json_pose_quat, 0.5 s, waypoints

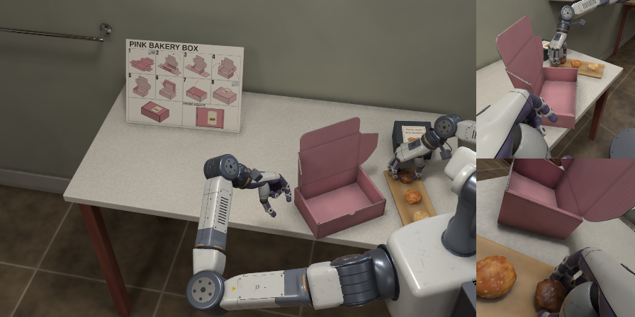R 583 -163 28, -7 2 -100, 32 95 0, 42, tips 17 17 124, 21 73 126, 4 75 125, -12 63 122, -29 72 110. L 436 290 196, -40 -30 -87, -60 80 0, 34, tips 15 -13 124, 15 -80 125, 7 -43 74, -10 -40 66, -21 -39 59. Camera -640 586 1540, 69 -12 -72, -22 -97 -5
{"right": {"position": [0.583, -0.163, 0.028], "rotation": [0.037, -0.160, -0.986, -0.006], "gripper": 0.042, "thumb": [0.017, 0.017, 0.124], "index": [0.021, 0.073, 0.126], "middle": [0.004, 0.075, 0.125], "ring": [-0.012, 0.063, 0.122], "little": [-0.029, 0.072, 0.110]}, "left": {"position": [0.436, 0.290, 0.196], "rotation": [0.246, 0.303, -0.917, 0.081], "gripper": 0.034, "thumb": [0.015, -0.013, 0.124], "index": [0.015, -0.080, 0.125], "middle": [0.007, -0.043, 0.074], "ring": [-0.010, -0.040, 0.066], "little": [-0.021, -0.039, 0.059]}}

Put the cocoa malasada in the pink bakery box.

{"right": {"position": [0.583, -0.163, 0.054], "gripper": 0.040, "thumb": [0.017, 0.018, 0.124], "middle": [0.004, 0.074, 0.125], "little": [-0.027, 0.068, 0.110]}, "left": {"little": [-0.022, -0.039, 0.059]}}
